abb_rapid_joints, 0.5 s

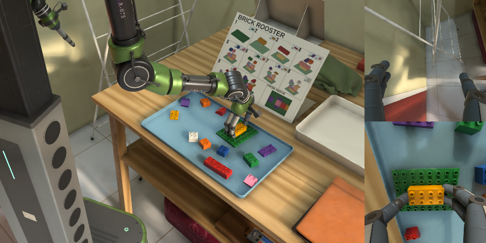R joints 49 -1 76 24 -39 141, 373 -517 31, -1 -2 -100, -91 41 0, 57, tips 0 -36 144, 12 39 146, -12 38 146. L joints 18 -12 110 29 -92 27, 487 281 193, 66 10 -74, -42 -78 -47, 126, tips 0 75 145, 12 -74 147, -12 -74 147. Torso joints 816. Base. Camera -657 -661 951, 71 25 -66, 36 -93 4
T_ROB_R: MoveAbsJ [49.0,-1.3,75.7,24.0,-39.2,141.1], vmax, fine, tool0;
T_ROB_R: g_MoveTo 57.3;
T_ROB_R: Set_thumb [0.0,-36.0,144.1];
T_ROB_R: Set_index [11.5,39.2,146.0];
T_ROB_R: Set_middle [-11.5,37.6,145.7];
T_ROB_L: MoveAbsJ [18.0,-12.0,110.0,28.6,-91.6,27.5], vmax, fine, tool0;
T_ROB_L: g_MoveTo 126.1;
T_ROB_L: Set_thumb [0.0,75.2,145.4];
T_ROB_L: Set_index [11.5,-74.1,146.5];
T_ROB_L: Set_middle [-11.5,-74.1,146.5];
Set_torso [815.7];
Set_base [0.0,0.0,0.0];

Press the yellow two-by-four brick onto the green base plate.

T_ROB_R: MoveAbsJ [49.0,-1.7,76.5,24.1,-39.3,140.9], vmax, fine, tool0;
T_ROB_R: g_MoveTo 61.5;
T_ROB_R: Set_thumb [0.0,-38.9,144.5];
T_ROB_R: Set_index [11.5,41.9,146.4];
T_ROB_R: Set_middle [-11.5,40.3,146.1];
T_ROB_L: MoveAbsJ [18.0,-12.0,110.0,28.6,-91.5,27.4], vmax, fine, tool0;
Set_base [-0.2,0.1,0.0];
